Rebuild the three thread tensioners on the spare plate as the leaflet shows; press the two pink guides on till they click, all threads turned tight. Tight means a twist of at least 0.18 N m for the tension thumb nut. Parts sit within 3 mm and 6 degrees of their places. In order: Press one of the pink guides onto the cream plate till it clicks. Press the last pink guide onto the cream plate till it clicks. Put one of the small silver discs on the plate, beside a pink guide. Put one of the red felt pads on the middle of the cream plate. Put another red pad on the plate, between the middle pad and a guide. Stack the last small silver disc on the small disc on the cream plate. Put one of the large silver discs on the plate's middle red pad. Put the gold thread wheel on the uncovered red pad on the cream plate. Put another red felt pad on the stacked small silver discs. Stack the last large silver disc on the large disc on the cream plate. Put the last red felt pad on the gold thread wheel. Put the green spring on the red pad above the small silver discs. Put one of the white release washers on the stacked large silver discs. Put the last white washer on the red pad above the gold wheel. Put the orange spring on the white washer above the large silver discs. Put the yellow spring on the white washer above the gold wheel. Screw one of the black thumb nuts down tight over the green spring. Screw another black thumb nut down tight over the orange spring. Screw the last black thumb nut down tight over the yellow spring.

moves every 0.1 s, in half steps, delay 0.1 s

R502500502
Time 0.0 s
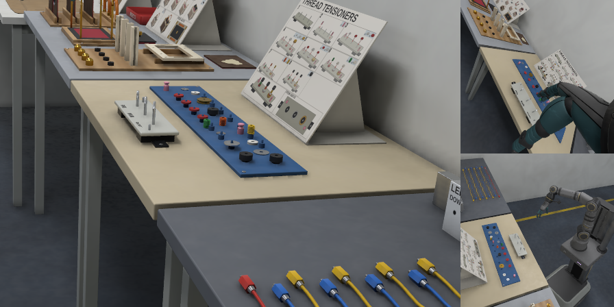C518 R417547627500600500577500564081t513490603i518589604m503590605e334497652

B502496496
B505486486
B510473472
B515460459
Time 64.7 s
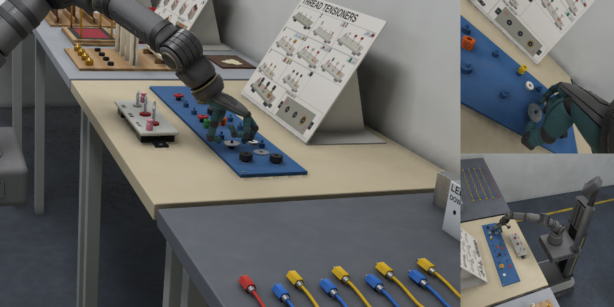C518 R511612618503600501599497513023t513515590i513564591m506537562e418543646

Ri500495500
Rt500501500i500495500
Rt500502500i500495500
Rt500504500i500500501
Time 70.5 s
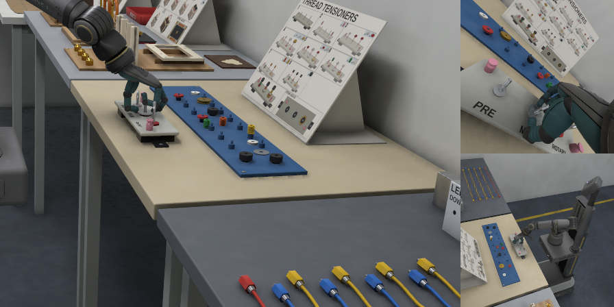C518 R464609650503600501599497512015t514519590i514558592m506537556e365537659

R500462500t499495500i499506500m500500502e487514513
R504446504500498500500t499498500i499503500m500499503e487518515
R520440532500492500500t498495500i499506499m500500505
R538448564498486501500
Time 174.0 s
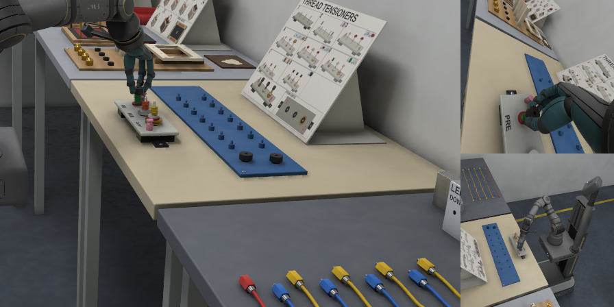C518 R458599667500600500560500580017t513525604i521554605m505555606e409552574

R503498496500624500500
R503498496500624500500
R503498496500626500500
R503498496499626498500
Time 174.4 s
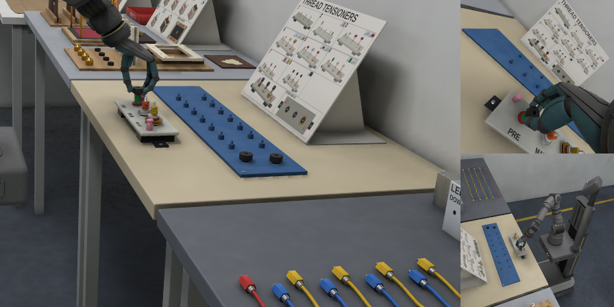C518 R458599667499600500599501515018t514524604i521554605m505555605e393529594

R501498497497626499500
R500496496497624499500
R500496496499624498500e452520688
R500496496499624498500
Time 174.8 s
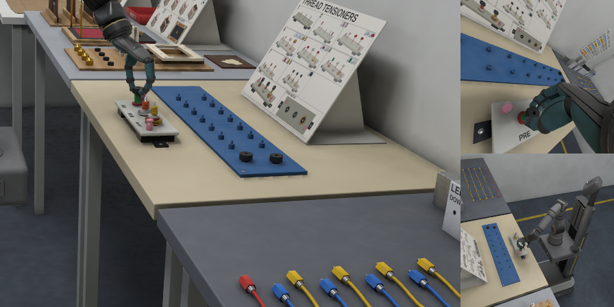C518 R458599667499600500580501440017t515524605i521554605m505554605e384523625

R500498496500624500500e507560650
R500498496498624501500t499517495m500493497
R498498496500624500500e558568594
R498498496500624500500
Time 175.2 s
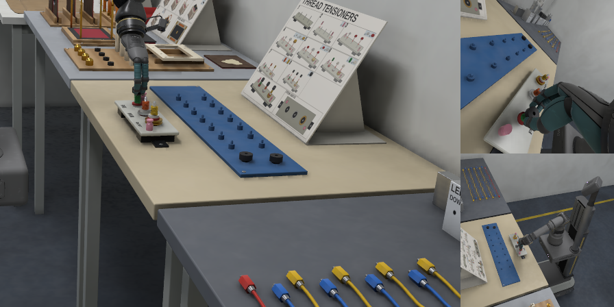C518 R459599667500600500515500401018t514523605i520553605m505554605e383532654

R498498496501618502500e573554544
R497498499499582503500
R497496499499540503500
hold
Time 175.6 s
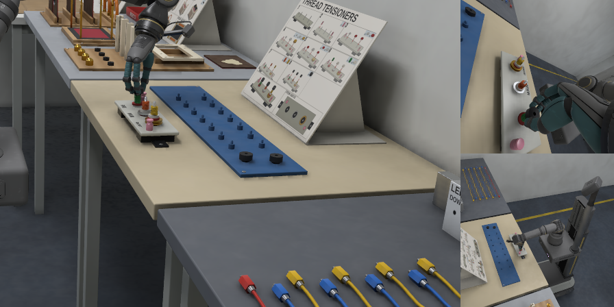C518 R459599667500600500453500412017t513523605i520552605m505554605e395542664

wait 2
Rt500509498i499497499m500496499
R497498499500492500500t501500500i500499500m500499500
R497498499500456500500t500499500i500501500m500501500
R497498499500414500500t500499500i500502500m500502500e446460471
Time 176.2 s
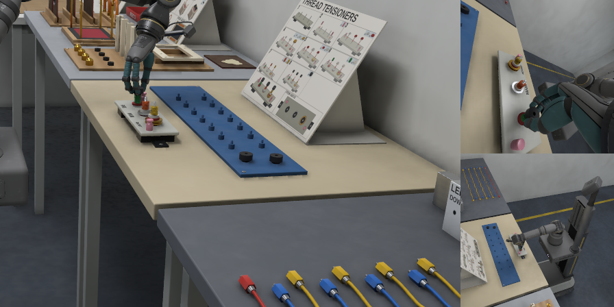C518 R459599667500600500452500412019t513522605i521553605m505555606e396543664

R497498499500386500500t499499500i500502500m500503500
R499498498500376500500t499498500i500502500m500503500
R502500499500374500500i500503500e445432402
R502500499500374500500i500502500
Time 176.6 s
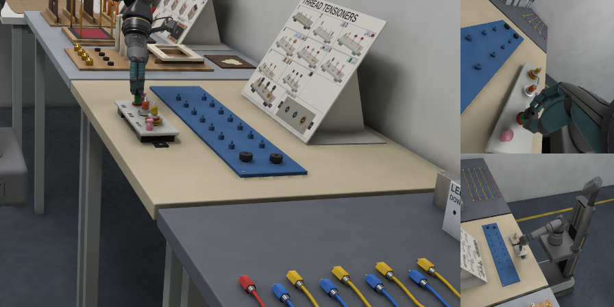C518 R458598666500600501511501401024t513520605i521556605m505557606e385534656

R502500499500374500500
R500502500500376500500i500501500
R500504500500376500500t500501500e559486299
R501504502500376500500
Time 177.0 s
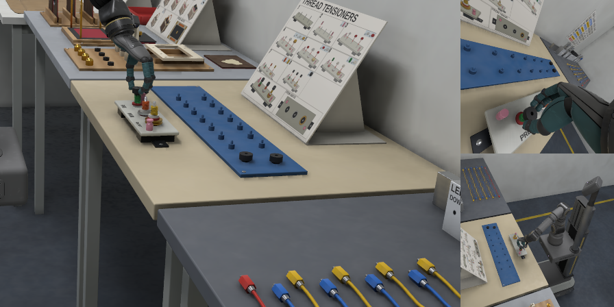C518 R458598666500600500579500438027t513519605i521558606m505558606e383523630

R502498499501376497500i499500500
R500498500501378497500
R502498499502378499500
R502498499500378500500
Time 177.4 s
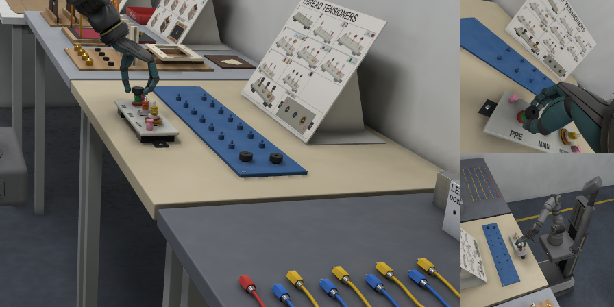C518 R458599666500600500599500513026t513519605i520559606m505558606e393529596

R502498499500378500500
R502500499500378500500
R502502499501376502500
R502502499501376502500
